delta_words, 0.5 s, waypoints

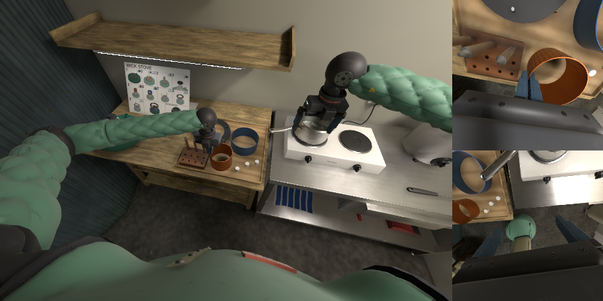R 304 432 423, 0 100 0, 100 0 -9, 110. L -80 658 493, 0 100 0, 97 0 -23, 3. Base. Camera 1556, 0 80 60, 100 0 0

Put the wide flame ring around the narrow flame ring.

R right 0 L left 24 up 115 away 8 tipaway 0 close 3 B500500500
